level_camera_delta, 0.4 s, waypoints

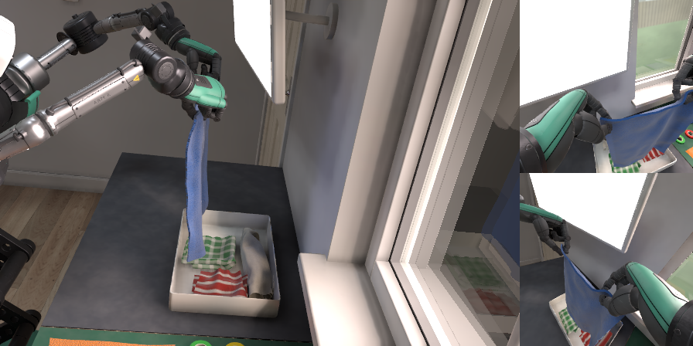R -72 368 970, -3 89 45, 84 -22 50, 0, tips 15 40 123, 19 55 124, 7 45 63, -10 43 56, -22 42 51. L -77 367 1154, 20 85 -49, -98 20 -5, 0, tips 11 -39 123, 17 -52 124, 7 -45 63, -10 -43 56, -22 -42 51. Base. Camera 808, 6 44 90, 99 -13 0

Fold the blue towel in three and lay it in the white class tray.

R499508500500500500501t502518492i501485493m500500500r500500500l500500500 L499508500t506480492i504518491m500500500r500500500l501501501 B500500500
